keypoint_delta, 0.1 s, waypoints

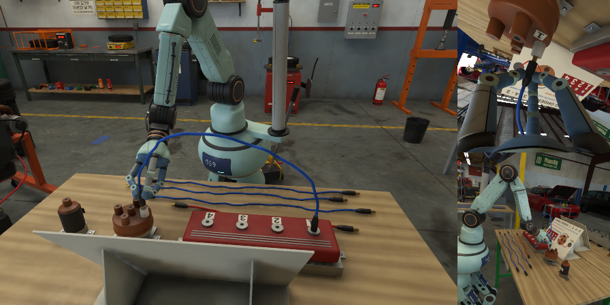R -216 405 584, -6 55 -84, 99 -9 -13, 6, tips 0 -24 146, 4 1 146, -5 1 147. Base. Camera 555, 0 44 90, 100 1 0

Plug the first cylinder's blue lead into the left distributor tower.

R500516498472503505529497497t500529484i464481464m537480463 B501500500
